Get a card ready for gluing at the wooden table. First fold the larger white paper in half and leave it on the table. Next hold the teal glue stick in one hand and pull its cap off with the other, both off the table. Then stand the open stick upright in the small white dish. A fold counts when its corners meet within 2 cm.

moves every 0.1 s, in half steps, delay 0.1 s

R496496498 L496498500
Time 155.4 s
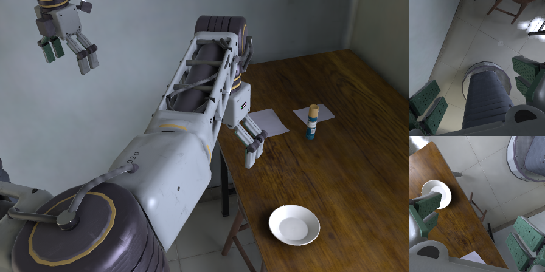C539 R502624392501600500417501555112e471569295 L412611464500600500584500445112e314567488

hold
R498496498
R502496496502500500500 L498496500
R504496496
R506496497504500498500
R510496497504500498500
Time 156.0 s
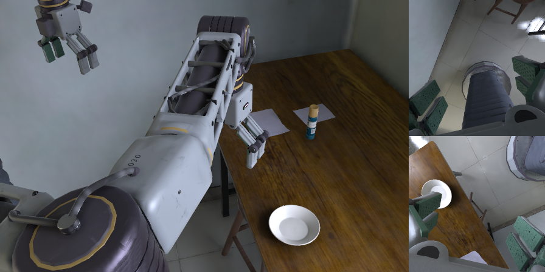C539 R503624392500600501417500555112e471570295 L412611464500600500584500445112e314567488

R513496495504500500500
R515496496506500501500e500500500
R519498496508500499500e498504496
R521498496508502499500e500510498
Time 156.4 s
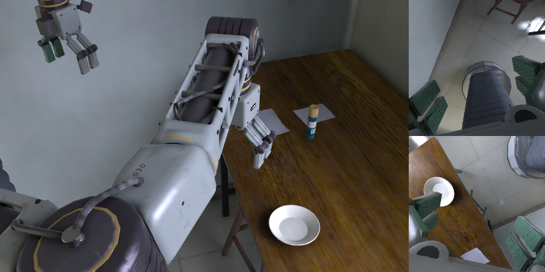C539 R507624391500600504417498555112e471573294 L412611464500600500584500445112e314566488

R521498496508502499500e500512498
R523498496508500499500e500512498
R526500497508498499500
R526502497510498499500
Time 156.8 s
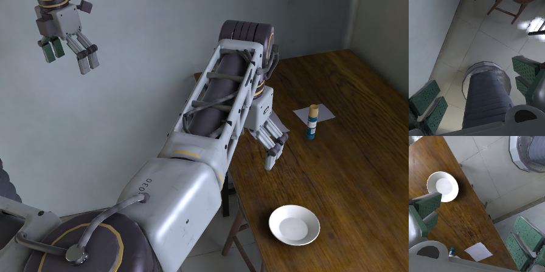C539 R513624392500599511417494555112e471577293 L412611464500600500584500445112e314567488

R526502497510500499500
R526504499510500499500
R528504499510498497500e502520502
R528506503512496497500e504536504
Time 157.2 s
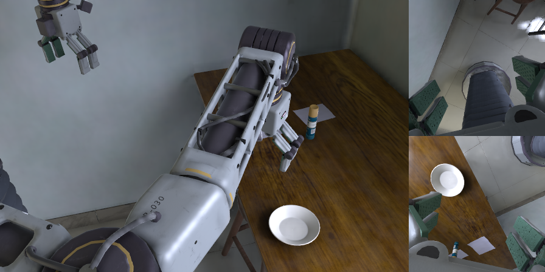C539 R519625392500598518416490554112e471582293 L412611464500600500584500445112e314567488

R526508505512496499500e503534506
R527510509512496497500e505532511
R527510513512496497500e506542517
R524510517510494497500e508548523
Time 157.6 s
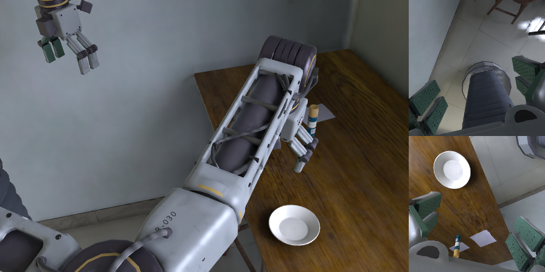C539 R527628394500596527415486550112e472588295 L412611464500600500584500445112e314567488

R524510521510494497500e507542525
R523512525510494497500e509540529
R523512531511492495500e509542533
R520510536511492495500e508542537
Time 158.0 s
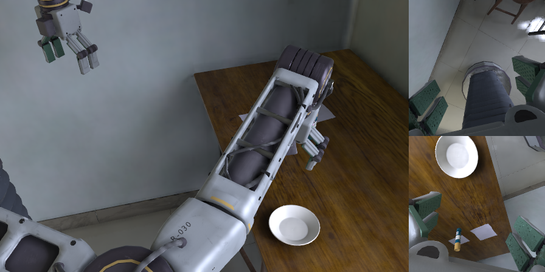C539 R533631398500594534412483545112e473596299 L412611464500600500584500445112e314567488

R520508538511492495500e510532539
R518508542511490495500e509532543
R515506548511488493500e511528547
R512504554509488493500e511524551
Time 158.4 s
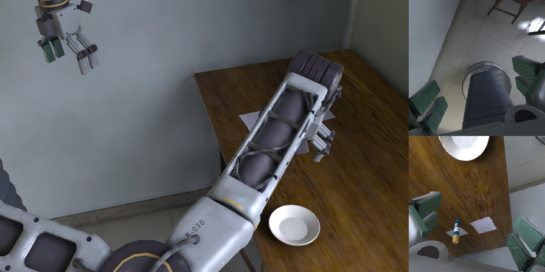C539 R538634406500591541409482538112e475603307 L412611464500600500584500445112e314567488

R510500555509488491500e511520551
R508498557507488491500e508518553
R506496559507486491500e508512555
R505492563507486489500e508510557
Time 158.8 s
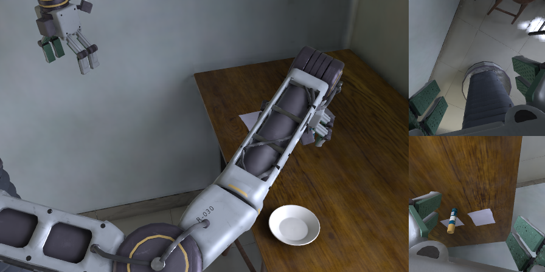C539 R541635419500588547405485528112e477607317 L412611464500600500584500445112e314566488

R502494561503486490500e507506561
R498500558499486492500e507504565
R496500560497488492500e505500567
R494498560497488490500e505496567
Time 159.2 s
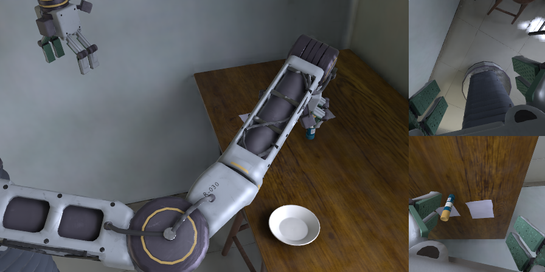C539 R542635432499587548402490516112e479608329 L412611464500600500584500445112e314566488

R492494557495486489500e501492564
R490492553493486491500e497490564 L496498498
R488490551493486489500e499486564
R488484551493486489500e495482562
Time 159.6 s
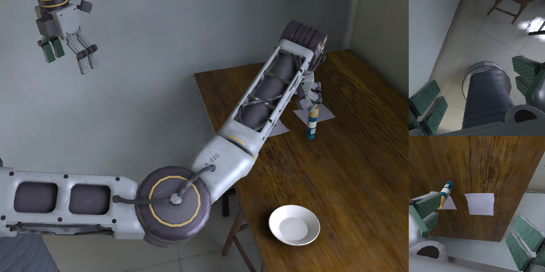C539 R541636445500589545400497506112e479606342 L412611464500600500584500445112e314567488

R489480549493488489500e495480562
R489478547493488489500e494476560
R487476543493488487500
R488472539493488487500
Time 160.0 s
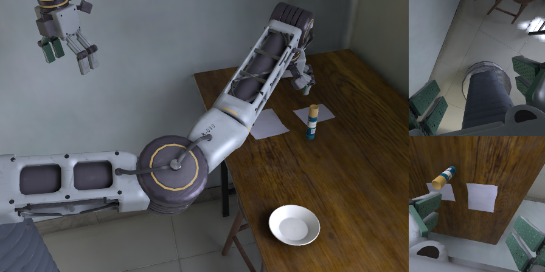C539 R539633456502592540400504496112e478602354 L412611464500600500584500445112e314567488

R488472537491490487500
R490470535493490487500
R491470531493490489500
R491468527493492489500e487470543
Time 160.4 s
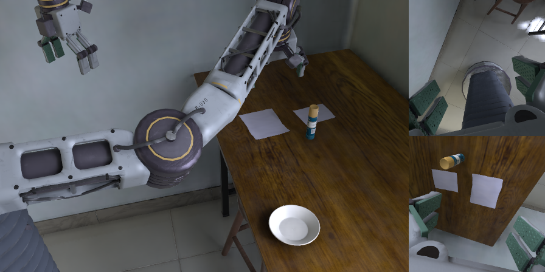C539 R537628464507593535402513487112e476597364 L412611464500600500584500445112e314566488

R489468523493494489500e488470535
R492470519495494489500e490474537
R492472517495494491500e486478535
R492472517495494491500e484480533
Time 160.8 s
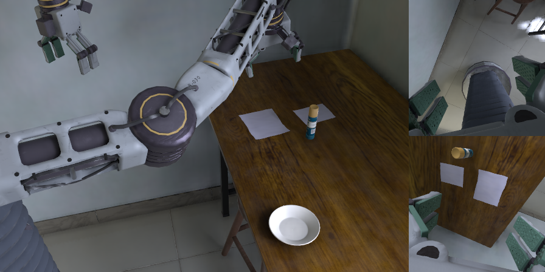C539 R536622470513594531404520480112e474590372 L412611464500600500584500445112e314566488

R495476513497496492500e489482529
R493478511497496494500e487484525
R493480507497498494500e489486523
R495482506498498496500e490486519
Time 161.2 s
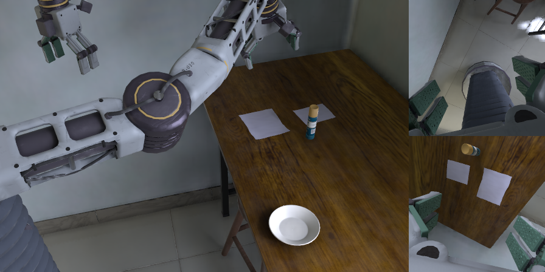C539 R535618473516594529406524476112e473588374 L412611464500600500584500445112e314566488

R496488504498498498500
R494492501
R494494499
R496494498500500498500
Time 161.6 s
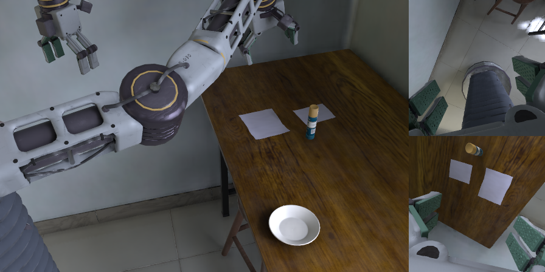C539 R535616475518594528407525475112e472586376 L412611464500600500584500445112e314566488

hold
R496496498
hold
hold
hold
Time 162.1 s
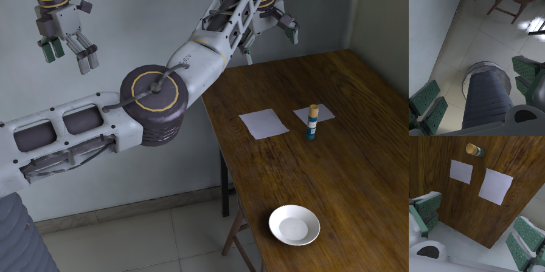C539 R535616474518594528407526475112e472586376 L412611464500600500584500445112e314566488

R492494497
R492492497
R494494497
hold
hold
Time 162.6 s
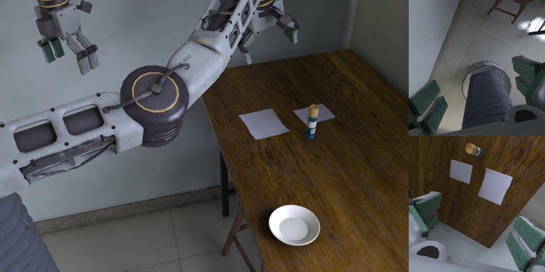C539 R535615474518594528407526474112e472586375 L412611464500600500584500445112e314566488

hold
R496500498e495502512 L496502500e504508498
R496510498e495510512 L496510500e504518498
R496522498e495524512 L498522500e504530498
R496532500e495534513 L498532500e504540498
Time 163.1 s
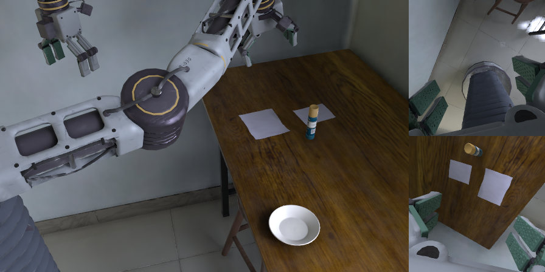C539 R535617474518594528407526474112e472587375 L412613464500600500584500445112e314568488

R496542500e495544513 L496544500e504550500
R496550500e495548510 L496552500e502552500
R494548497e495546510 L498550500e504550500
R496538498e495540510 L498540498e504544500
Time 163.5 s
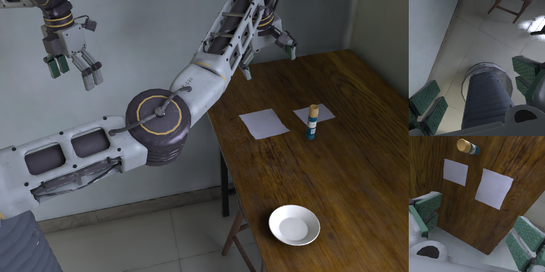C539 R535628474518594528407526474112e472597375 L412624464500600500584500445112e314577488

R496530498e495532512 L498530498e504536498
R496534498e495534512 L496534498e502538498
R496538498e495540512 L496540500e502546498
R496540500e495544512 L498542500e504550500
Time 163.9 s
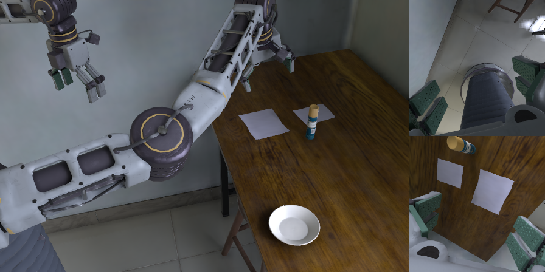C539 R535637474518594528407526475112e472605375 L412632464500600500584500445112e314585488

R496534500e495538512 L498534500e504542500
R496530500e495530512 L496530500e502536498
R496532498e495534512 L496534500e502540498
R496538498e495542512 L496540500e504546498
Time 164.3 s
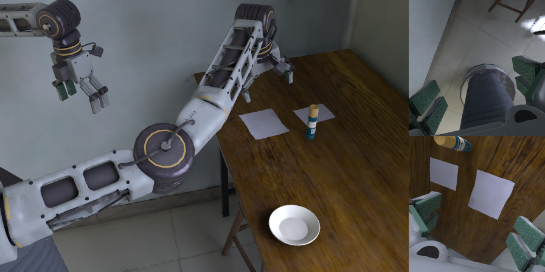C539 R534645474518594528407526474112e472614375 L412641464500600500584500445112e314594488

R496542498e495544512 L498542500e504548498
R496542500e495544512 L498542500e504548500
R498534498e495536510 L498536500e504542500
R496522500e495528512 L498526498e504532498
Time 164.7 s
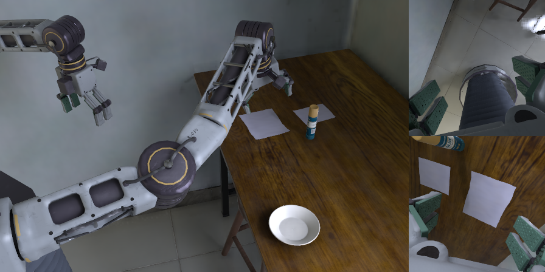C539 R535655474518594528407526475112e472624375 L412651464500600500584500445112e314604488

R496514498e495524513 L496516498e504528496
hold
hold
hold
